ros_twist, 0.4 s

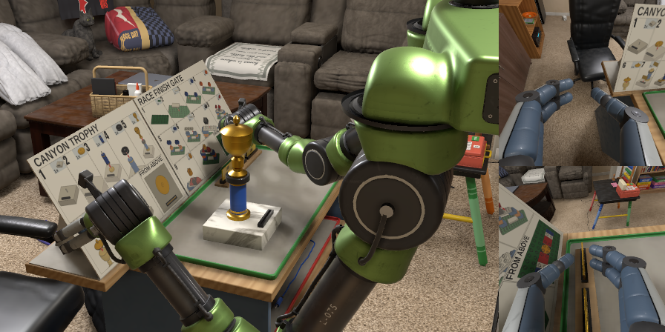R 674 -763 887, 0 -84 -54, -100 0 0, 22, tips 0 -20 145, 12 19 146, -12 19 146. L 646 118 1030, 80 -14 -58, -18 -98 0, 26, tips 0 22 145, 12 -21 146, -12 -21 146. Base. Camera -16 938 1614, 34 -85 -41, -93 -37 -1

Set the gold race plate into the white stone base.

right_twist: {linear: {x: 0.000, y: 0.001, z: -0.071}, angular: {x: 0.00, y: 0.00, z: -0.02}}
right_gripper: {position: 0.022}
right_thumb: {thumb_x: 0.000, thumb_y: 0.000, thumb_z: 0.000}
right_index: {index_x: 0.000, index_y: 0.000, index_z: 0.000}
right_middle: {middle_x: 0.000, middle_y: 0.000, middle_z: 0.000}
left_twist: {linear: {x: 0.000, y: 0.000, z: 0.000}, angular: {x: 0.00, y: 0.00, z: 0.00}}
left_gripper: {position: 0.026}
left_thumb: {thumb_x: 0.000, thumb_y: 0.000, thumb_z: 0.000}
left_index: {index_x: 0.000, index_y: 0.000, index_z: 0.000}
left_middle: {middle_x: 0.000, middle_y: 0.000, middle_z: 0.000}
cmd_vel: {linear: {x: 0.000, y: 0.000}, angular: {z: 0.000}}
